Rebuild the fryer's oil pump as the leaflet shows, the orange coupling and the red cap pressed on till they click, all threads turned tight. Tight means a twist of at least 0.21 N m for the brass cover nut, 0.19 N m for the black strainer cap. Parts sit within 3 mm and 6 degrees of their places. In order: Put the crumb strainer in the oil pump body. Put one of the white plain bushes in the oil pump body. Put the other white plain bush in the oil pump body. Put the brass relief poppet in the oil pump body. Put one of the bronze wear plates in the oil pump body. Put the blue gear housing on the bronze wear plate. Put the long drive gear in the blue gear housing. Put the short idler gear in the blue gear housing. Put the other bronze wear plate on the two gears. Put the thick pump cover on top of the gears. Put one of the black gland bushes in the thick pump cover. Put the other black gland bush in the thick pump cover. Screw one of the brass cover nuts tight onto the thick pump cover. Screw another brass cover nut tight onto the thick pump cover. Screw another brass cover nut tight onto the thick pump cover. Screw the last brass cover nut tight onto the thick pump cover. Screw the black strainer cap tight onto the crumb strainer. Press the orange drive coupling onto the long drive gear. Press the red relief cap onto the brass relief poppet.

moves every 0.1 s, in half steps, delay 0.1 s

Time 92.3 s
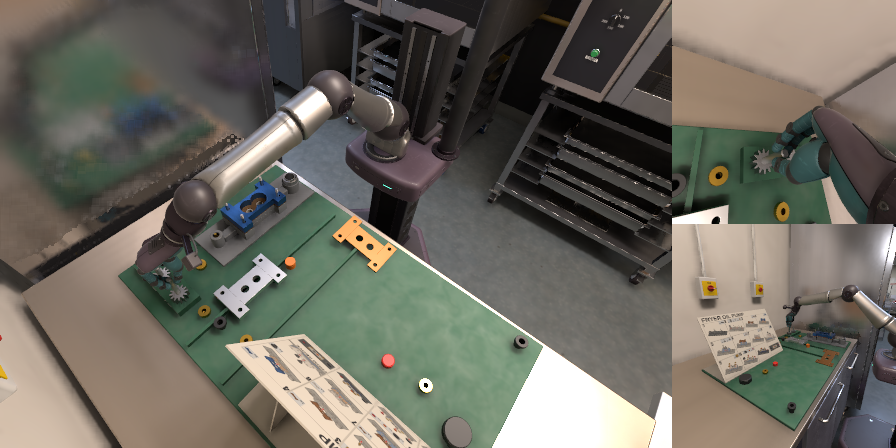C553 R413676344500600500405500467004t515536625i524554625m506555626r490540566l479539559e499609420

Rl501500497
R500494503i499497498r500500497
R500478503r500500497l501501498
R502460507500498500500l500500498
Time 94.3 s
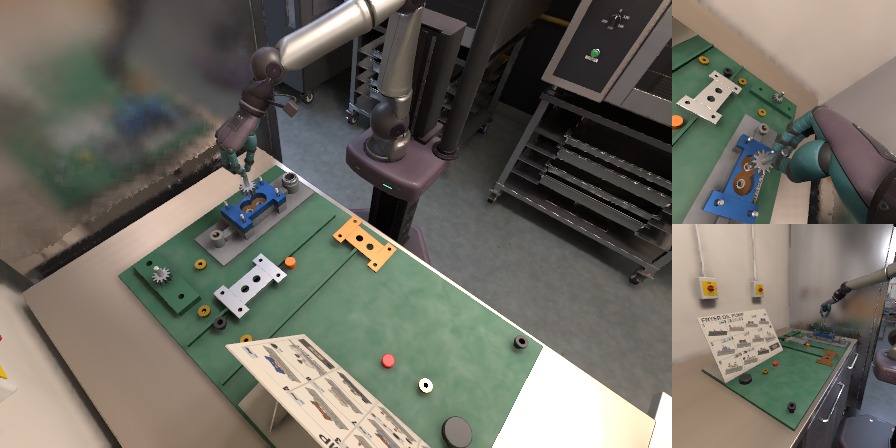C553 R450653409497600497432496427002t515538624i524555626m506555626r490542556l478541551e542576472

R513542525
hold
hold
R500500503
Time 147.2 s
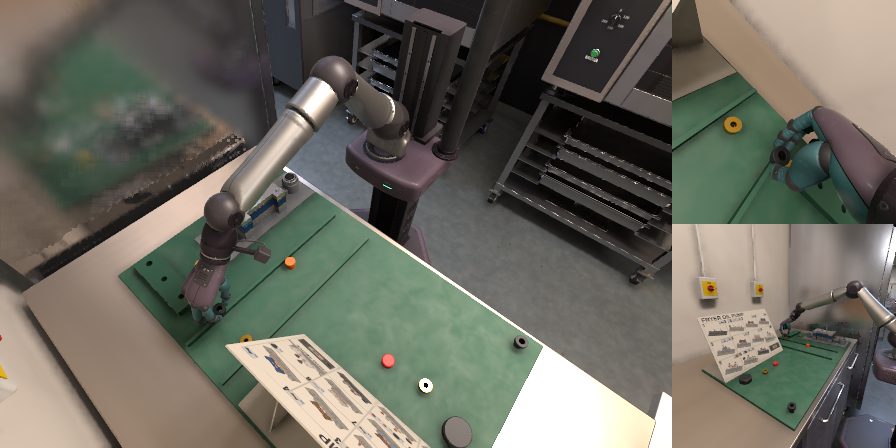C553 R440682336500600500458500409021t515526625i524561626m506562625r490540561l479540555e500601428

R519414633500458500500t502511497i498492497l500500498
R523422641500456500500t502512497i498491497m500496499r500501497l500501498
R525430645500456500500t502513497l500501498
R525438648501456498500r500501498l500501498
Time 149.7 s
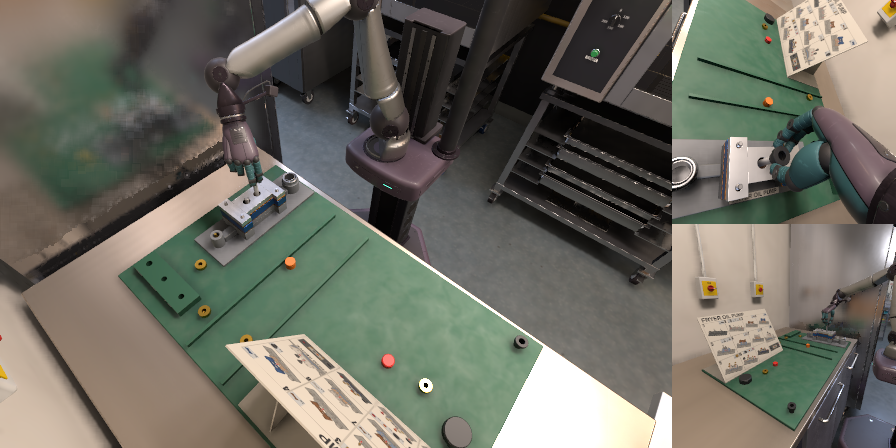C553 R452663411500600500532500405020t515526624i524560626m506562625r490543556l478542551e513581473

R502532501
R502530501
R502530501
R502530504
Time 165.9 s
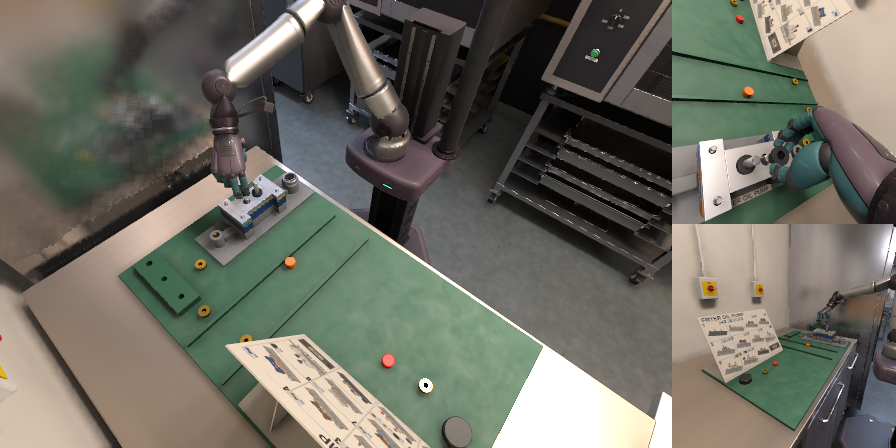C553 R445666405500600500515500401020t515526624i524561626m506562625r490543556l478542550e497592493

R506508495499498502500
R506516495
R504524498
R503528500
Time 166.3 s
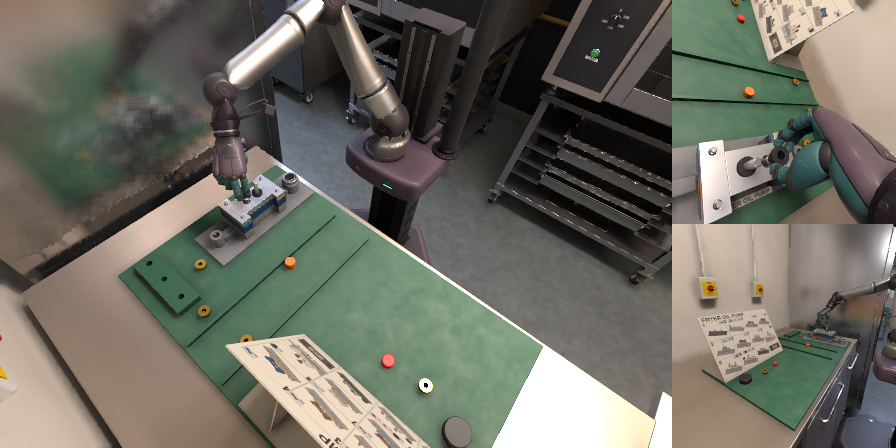C553 R446669404500600500516500401020t515526624i524561626m506562625r490543556l478542550e496593493

R502528501
R502530501
R502530501
R502524501
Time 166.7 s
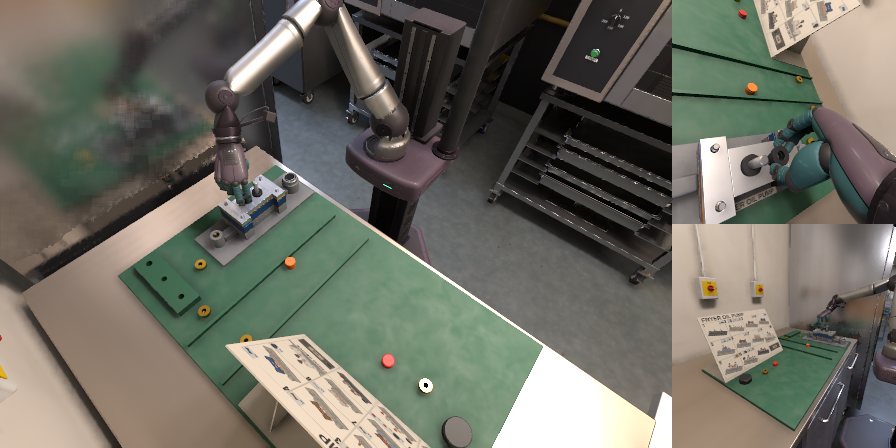C553 R446673404500600500516500401020t515526624i524561626m506562625r490543556l478542550e494594493

R502518501
hold
Rt500508499m500497499
hold
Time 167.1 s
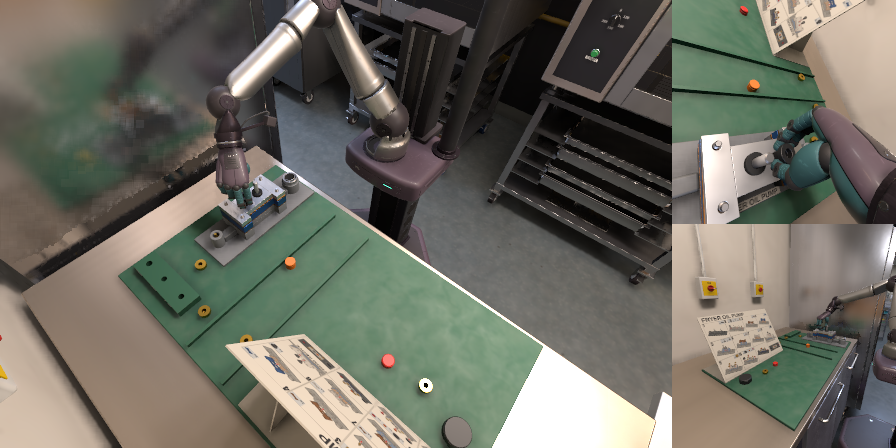C553 R446676404500600500516500401012t516531623i523557624m506559624r490543556l478542550e493595493

Rt500508498
Ri499495499m500497499
hold
Rt500504499i500497499m500498499
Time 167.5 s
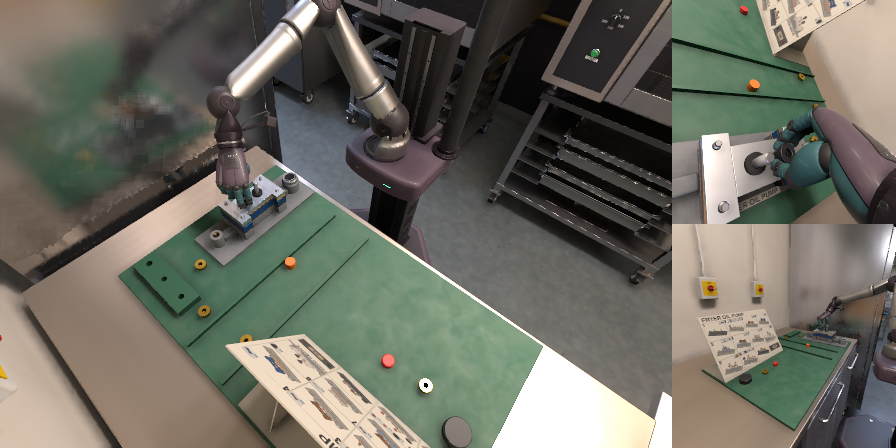C553 R446676404500600500516500401011t516532624i523557625m506559624r490543556l478542550e493595493

R503498500t500500501i500500499m500501500
Rt500498500i500503500m500503500
R502496501t500496500i500505500m500505500
R500484500t500490500i501514501m500512501r500499502l500499501
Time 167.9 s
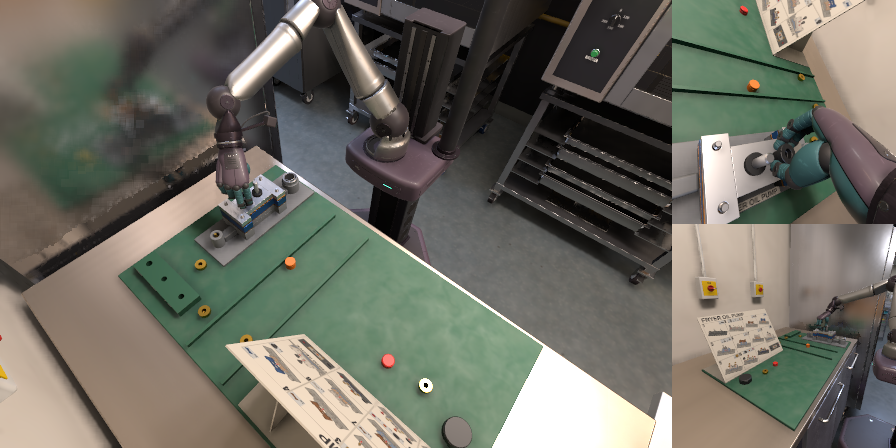C553 R446676404500600500516500401017t516529624i523559625m506562624r490543556l478542550e493595493

R498466496t500484500i500517501m500515501r500498505l501498505
R485458476500502500500t500490500r500499504l500499504
R461464445500506500500t499495500r501497504l501498504
R439484415500510500500m500502500r500498504l501499504
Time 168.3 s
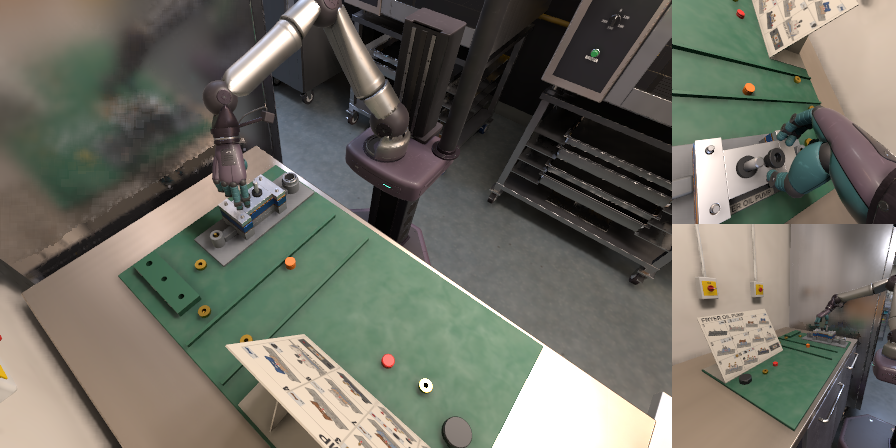C553 R444670401500600500515500401045t516516624i524576626m506576625r490541561l478540555e492595490

R423504393500514500500i500501500l501499504
R418524384500514500500r500500502l500501503
R417540381500516500500r500500502l500500502
R421556389499516502500
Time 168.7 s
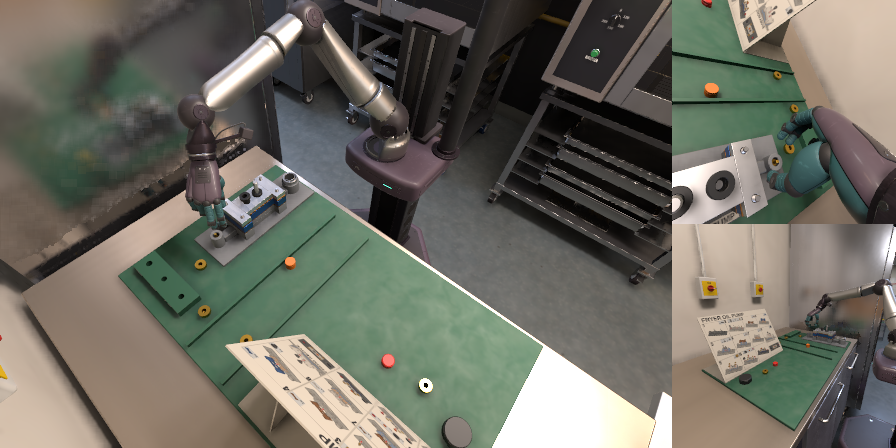C553 R431673383501600500508500400046t515516624i524577626m506577625r490540564l478539559e481603476

R428570400499514502500
R445578420500512503500r500501501
R463578446500510503500
R480560470
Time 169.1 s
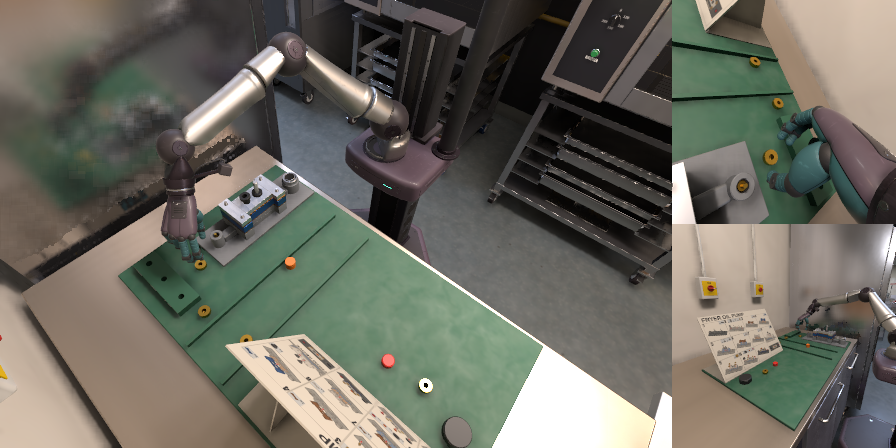C553 R421684368501600501501501400046t515516624i524577626m506577625r490540566l479539560e472613462

R491536488
R497516498499502502500
hold
hold
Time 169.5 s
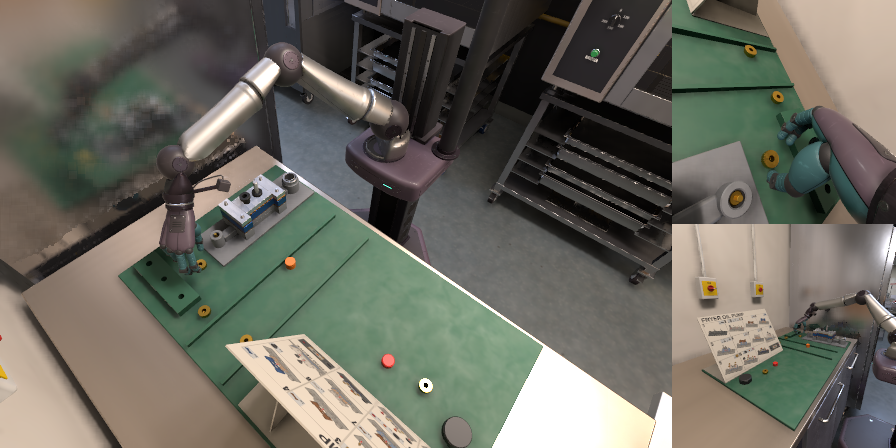C553 R419689367500600500499500400046t515516624i524577626m506577625r490540566l479539560e471616460

hold
R502518501t500505500i500494500m500495500
R500536503
R500544503t500505500i500494500m500495500
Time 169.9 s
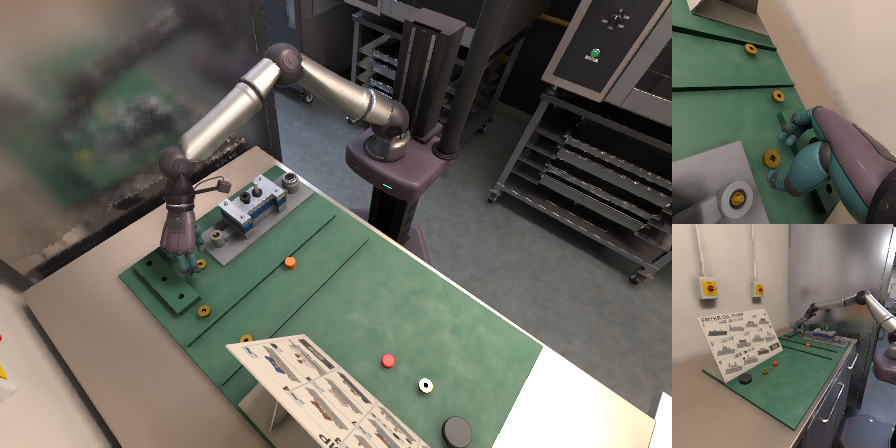C553 R419692367500600500499500400038t515519624i524572626m506573626r490540566l479539560e470617460

R500538503t500504500i500494500m500495500e486522505
R502524501t500504500i500494500m500495500
Rt500504500i500494500m500495500
Rt500504500i500494500m500495500
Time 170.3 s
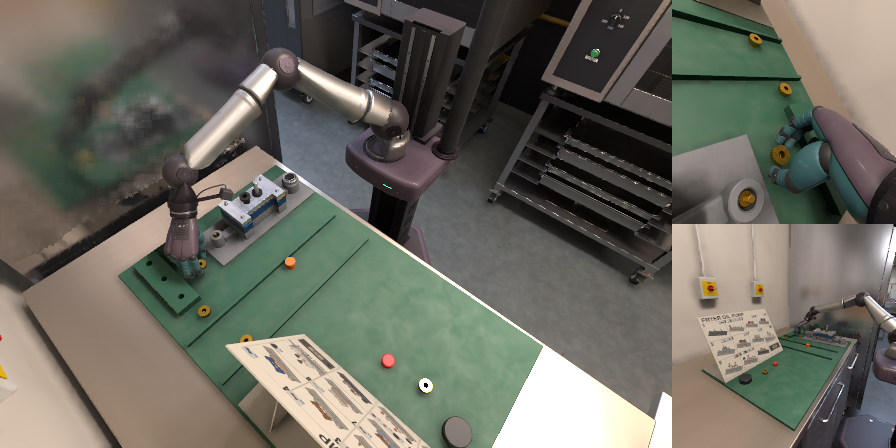C553 R419697367500600500499500400028t515524624i524566626m506567626r490540566l479539560e469619461

Rt500504500m500495500
Rt500504500i500499499m500495500
R500498503500502500500t500499500i500500499m500494500
Rt500504499i500495499m500498499
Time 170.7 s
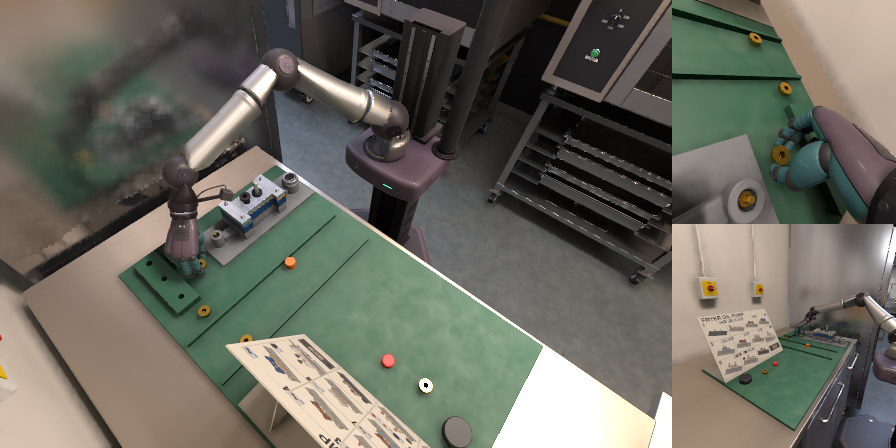C553 R419697367500600500499500400023t515525625i524564625m506563626r490540566l479539560e469619461

R500494503t501508498i499493499m500497498r500500498l500501498
R502480504500502500500t501510498r500500497l501500497
R507456508500508500500l501501497
R516426525499520502500m500497499r500500497l501501497
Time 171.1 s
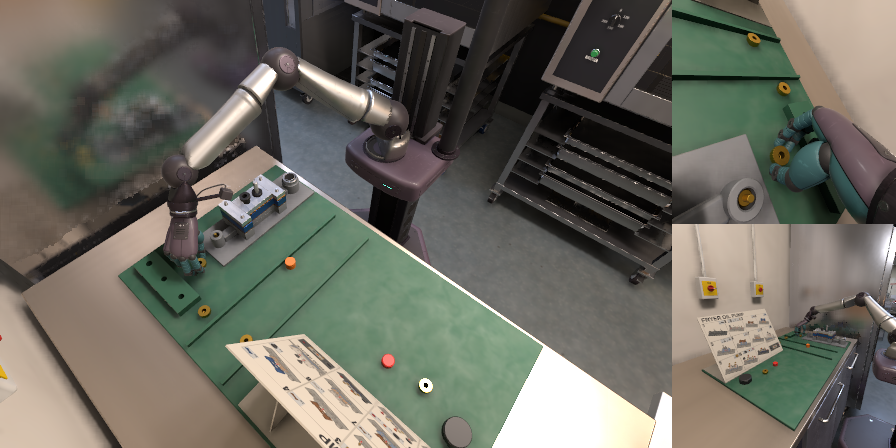C553 R419694367500600500497500400021t515526624i524562626m506563625r490540563l479539557e470618461

R530404546499534502500t500509498i499494498r500500497
R545392572500546500500l500500498
R556392591500554500500t500510498r500500497l500500498
R564398607500558500500t501511497i499494498m500496498l500500498
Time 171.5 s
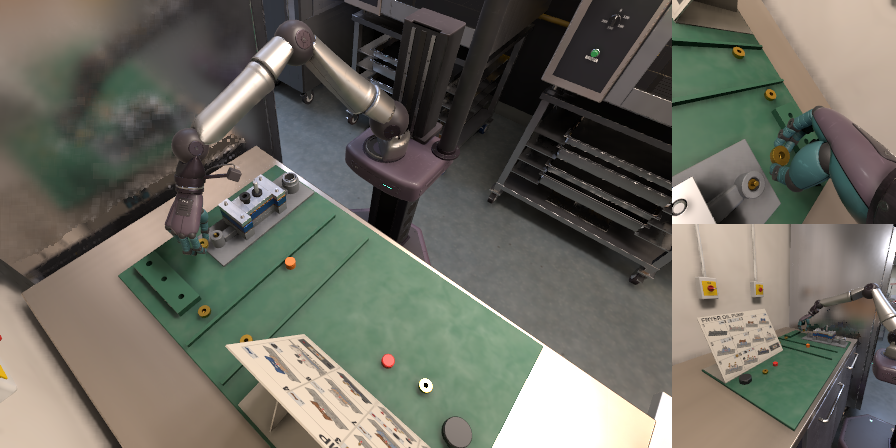C553 R425678377500600500475500403021t515526624i524562626m506563625r490540560l479540554e483600469

R571408618500560500500t502512497i499493498m500495498r500501497l500501498
R575420626501560498500l500501498
R577430630501560498500r500501498
R579444634501558498500l500501499
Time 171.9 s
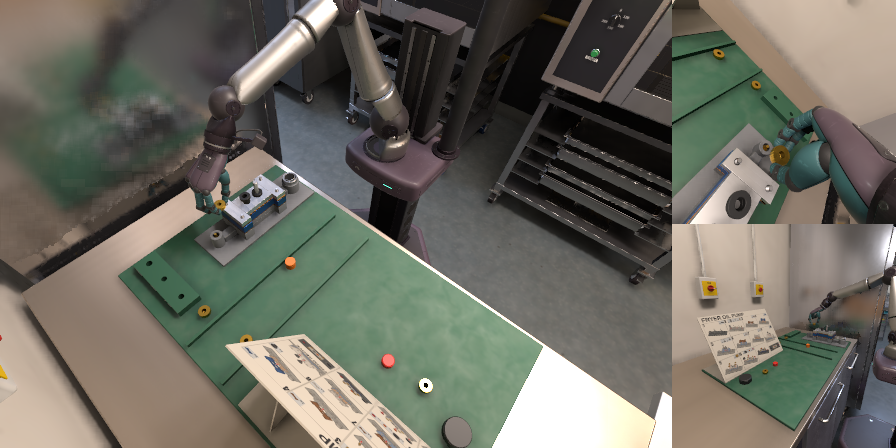C553 R436664396499600500444499417021t515526624i524562626m506562625r490541557l478541552e511582476

R582462636501558498500
R579494631501556498500r499501499
R573524619501554498500
R553548589501544498500
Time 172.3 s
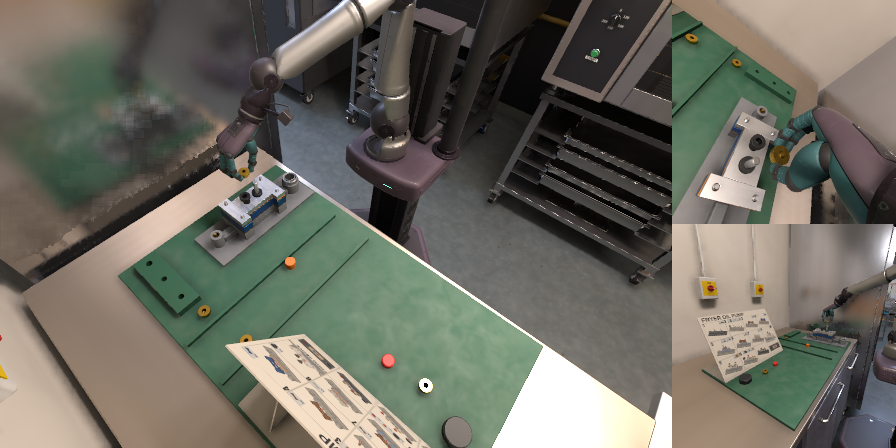C553 R448661417499600500421499439021t515527624i524562626m506562625r490542556l478542551e541576473

R533558556501534498500
R515546529
hold
hold
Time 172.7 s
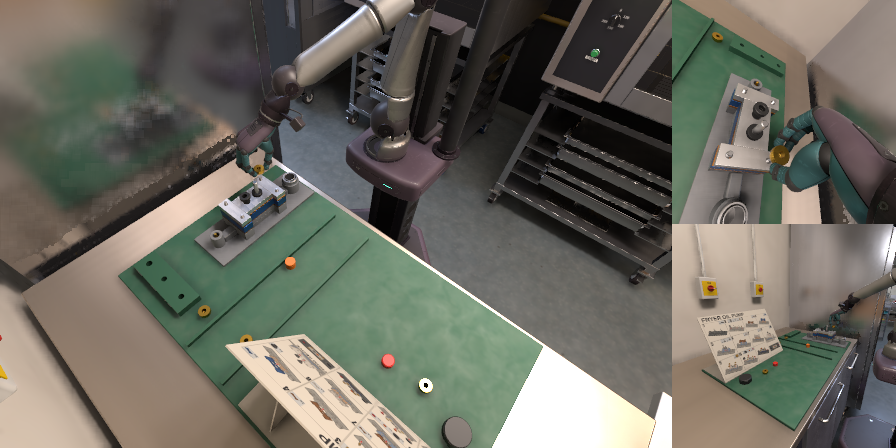C553 R452669424500600500413500451021t515527624i524562626m506562625r490542556l478542551e546576471

hold
hold
R500500500
hold
R500502500
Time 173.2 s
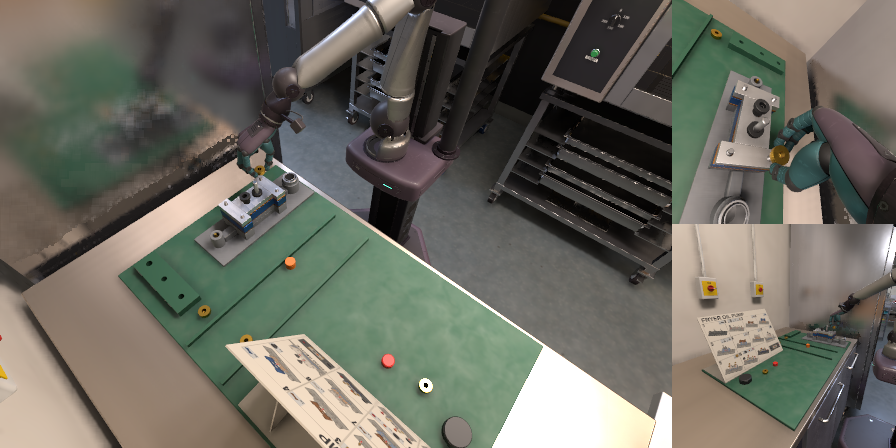C553 R452669424500600500413500451021t515527624i524562626m506562625r490542556l478542551e546576471

R497506500499502502500
R497510500
R497516500
R499518502
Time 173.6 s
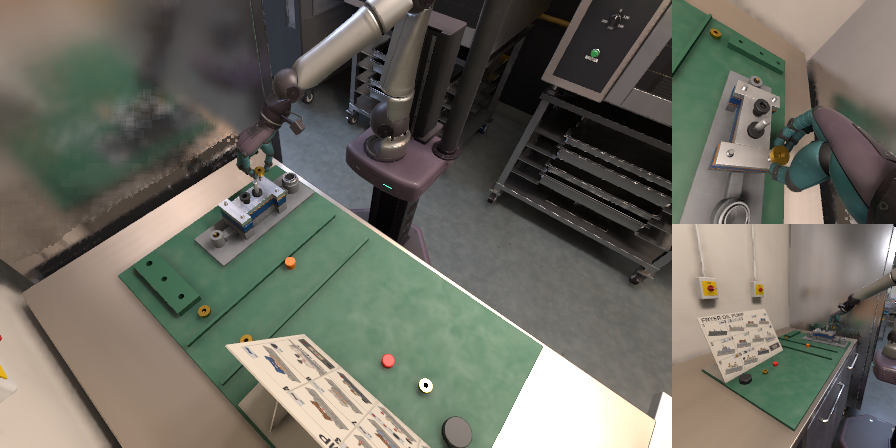C553 R452671424500600500412500452021t515527624i524562626m506562625r490542556l478542551e545576472

R500520500
R502520501
R502516501
R500510503
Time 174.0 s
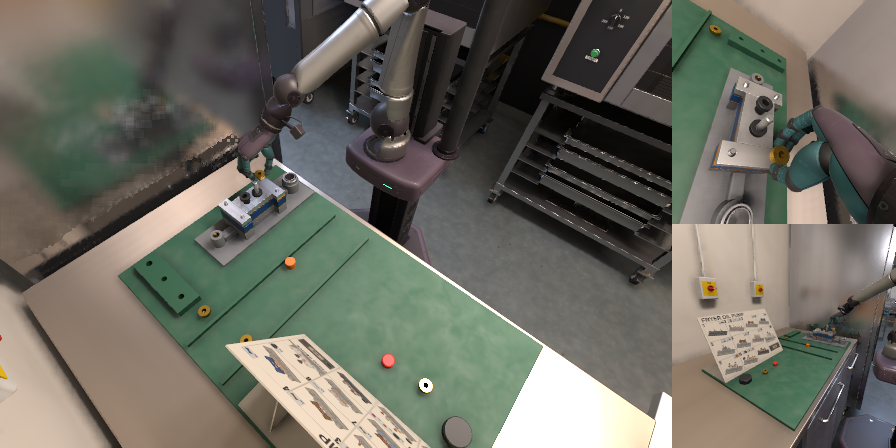C553 R452674424500600500412500452021t515527624i524562626m506562625r490542556l478542551e542576473

hold
R502504501
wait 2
R498504499t500506499i499496499m500498499
R496502499t500499500i500499500m500499500
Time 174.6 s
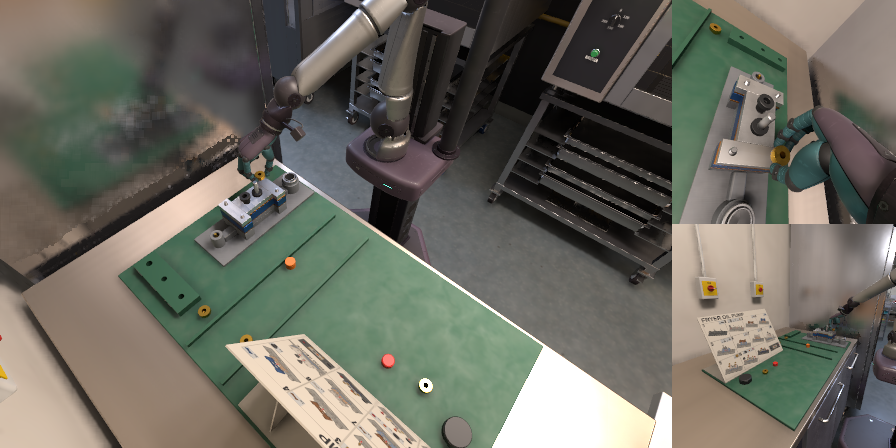C553 R452674424499600500412499452021t515526624i524561625m506562625r490542556l478542551e542576473

R494502498t500498500i500502500m500502500
R494500498t500497500i500505500m500505500
R492498497t501491500i500515500m500513500r500499502l500499501
R492498497t501486500i500517500m500515500r501497503l500500503
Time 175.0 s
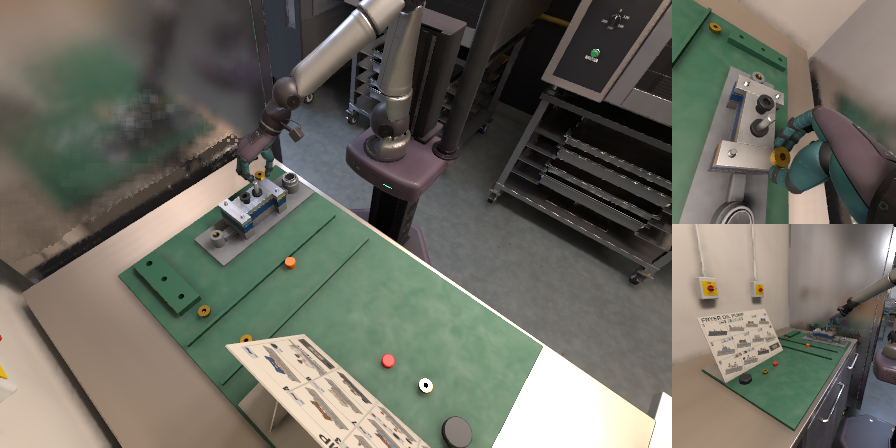C553 R451675424500600500412500452032t515520624i524567626m506568625r490542557l478542551e541576473

R492498497t501487499i500512500r500499506l500499504
R494498498t500497500
R494498498t500503500r500499503l501497504
R492498497r500500502l501498503
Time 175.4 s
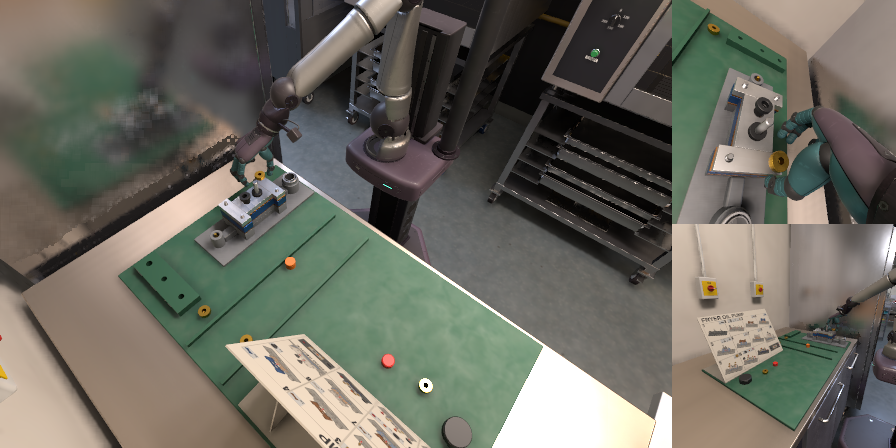C553 R450674423500600500412500452052t515512624i524579626m506579625r490540562l478540556e539576473

R486498489r500500502l501499503
R480498480r500501503
R482498474r500500502l500500502
R485498471t500507500l500500501
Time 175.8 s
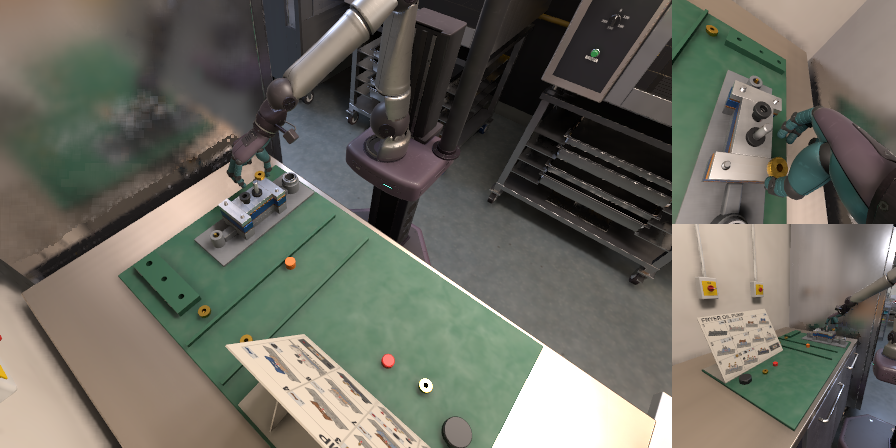C553 R448674421500600500412500452059t514505624i524579626m506579625r490540565l479539559e535576474

R479498474t501511500r500500501
R473500482t500515500
R471500498t498517500
R475500516t495517499
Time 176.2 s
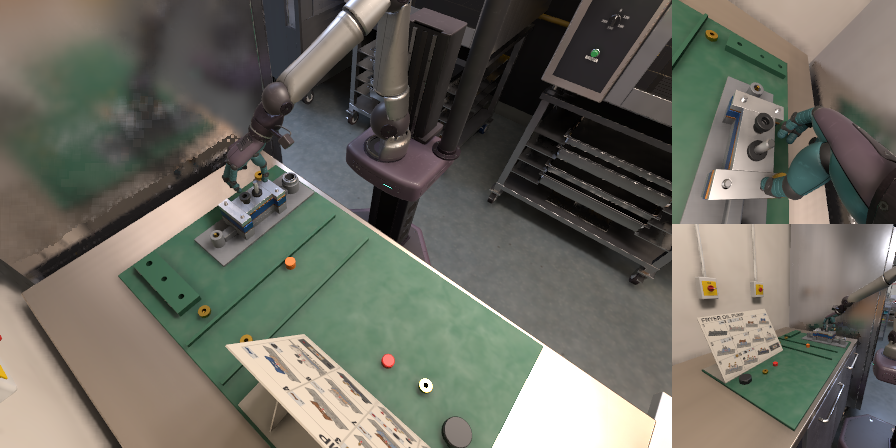C553 R445674417500600500412500452051t521513625i524579626m506579625r490540566l478539560e531577474

R487500527t493511499
R496500532t490506499
R501500531t490498500
R507502530t492492500
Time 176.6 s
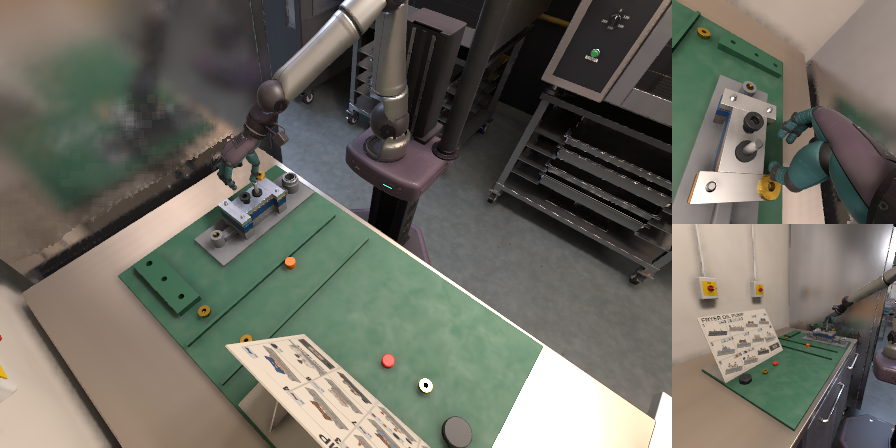C553 R443674420499600500412499452035t515529623i524579626m506579625r490540566l478539560e531577475

R517502528t495488501
R527504521t498485501
R529502505t501484502
R527502488t504485502
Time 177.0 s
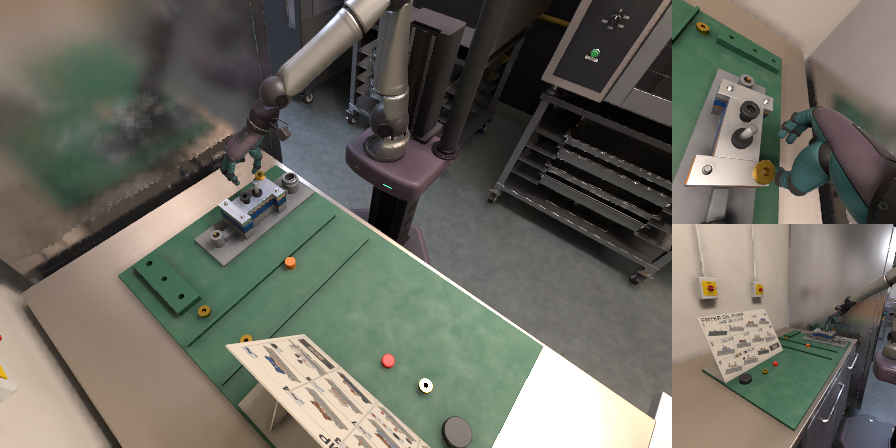C553 R445674424499600500412499452045t507519623i524579626m506579625r490540566l478539560e535576475

R517502478t506489501
R507500475t509494501
R498498473t510500501
R496498472t510505501
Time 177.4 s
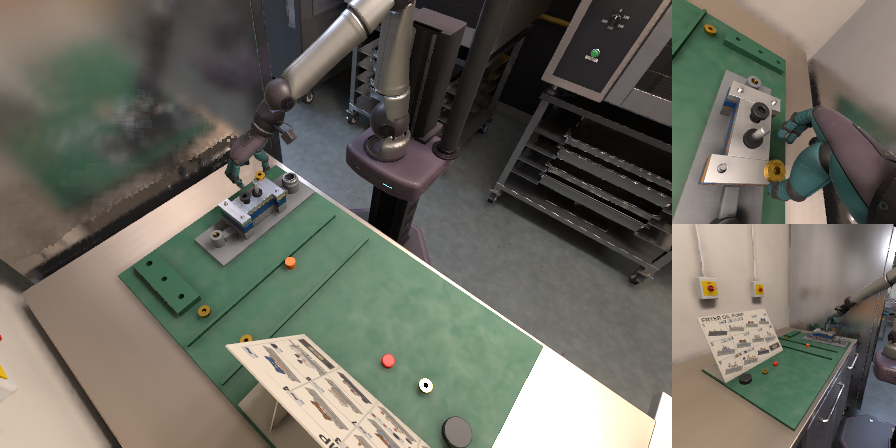C553 R447675421500600500412500452062t511502624i524579626m506579625r490540566l478539560e535576474

R487498475t509510501e472504507
R479500481t506514500
R474500498t502515500
R478500516t498515499
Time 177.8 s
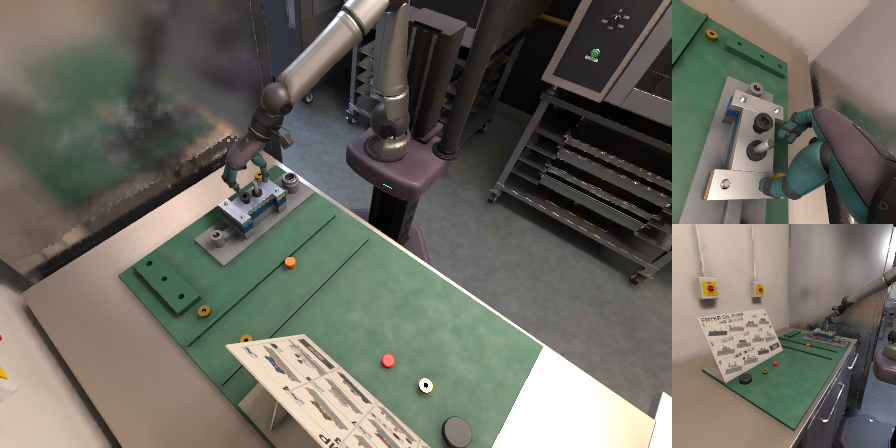C553 R445675417500600500412500452055t523509624i524579626m506579625r490540566l478539560e530577475

R488498526t495512499
R495500529
R501500531t491501500
R506502532t489495501
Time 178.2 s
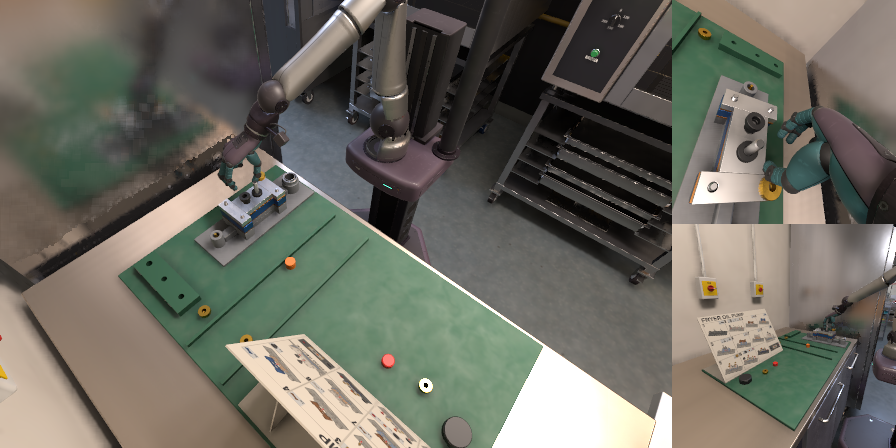C553 R443674420499600499412499452037t525527622i524579626m506579625r490540566l478539560e531577476

R516504532t486490502
R526506525t487484502
R531506509t490479502
R529506489t497478502
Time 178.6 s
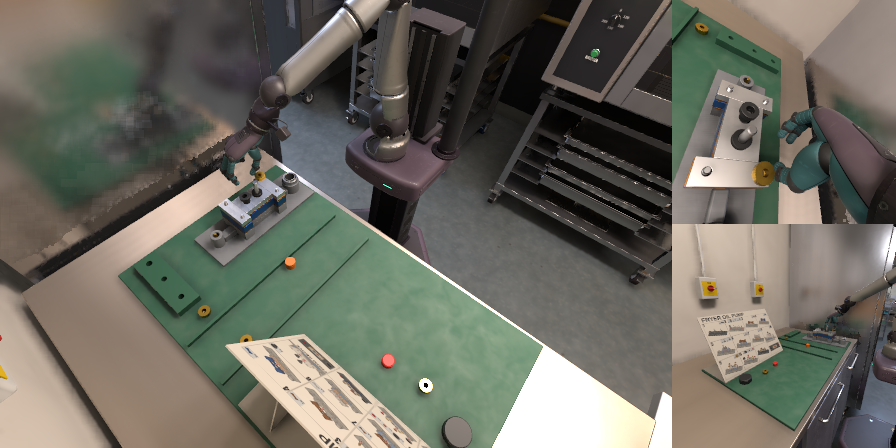C553 R445674424500600500412499452044t507521623i524579626m506579625r490540566l478539560e534577476

R517502478t502484501
R504500475t506492501
R497498475t507498501
R494500475t507503500
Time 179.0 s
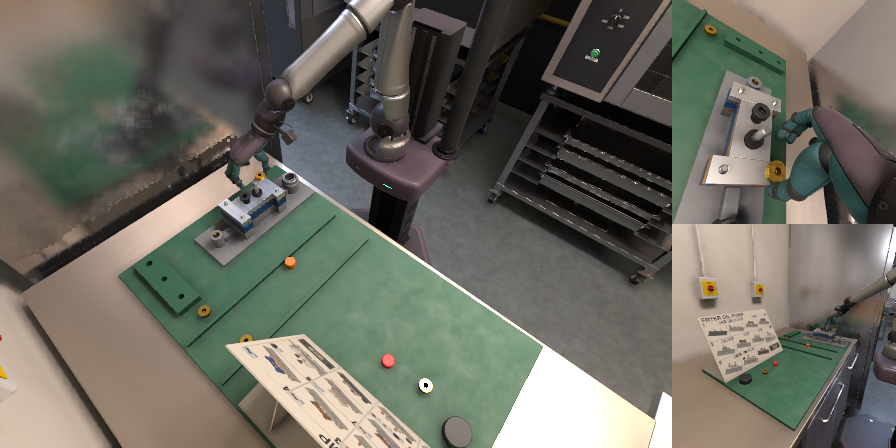C553 R447675420500600500412500452063t508501624i524579626m506579625r490540566l478539560e534577475

R487498477t508508501
R479498481t508513501
R474498498t505517500
R476500515t501519500
